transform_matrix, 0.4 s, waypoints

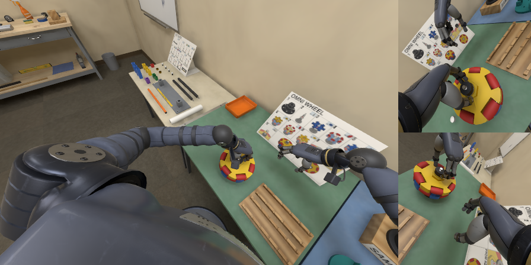R 500 -200 979, 0 0 -100, 45 89 0, 62, tips 15 8 124, 24 85 125, 6 85 125, -10 40 66, -21 39 60. L 428 -5 951, -2 -1 -100, -62 79 1, 43, tips 16 -18 124, 23 -76 125, 6 -76 125, -10 -41 62, -21 -39 57. Base. Camera 114 35 1521, 51 28 -81, 47 -88 0
right matrix: -0.892 0.451 0.002 0.500 0.451 0.892 -0.002 -0.200 -0.003 -0.001 -1.000 0.979; gripper: 0.062; thumb: 0.015 0.008 0.124; index: 0.024 0.085 0.125; middle: 0.006 0.085 0.125; ring: -0.010 0.040 0.066; little: -0.021 0.039 0.060
left matrix: -0.786 -0.618 -0.017 0.428 -0.618 0.786 -0.005 -0.005 0.017 0.007 -1.000 0.951; gripper: 0.043; thumb: 0.016 -0.018 0.124; index: 0.023 -0.076 0.125; middle: 0.006 -0.076 0.125; ring: -0.010 -0.041 0.062; little: -0.021 -0.039 0.057
base: 0.000 0.000 0.000

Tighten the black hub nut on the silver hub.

right middle: 0.006 0.086 0.125; little: -0.021 0.040 0.059
left matrix: -0.107 -0.994 -0.004 0.429 -0.994 0.107 -0.008 -0.005 0.009 0.003 -1.000 0.951; gripper: 0.027; thumb: 0.015 -0.025 0.124; index: 0.023 -0.065 0.125; middle: 0.006 -0.069 0.125; ring: -0.010 -0.040 0.066; little: -0.021 -0.039 0.059
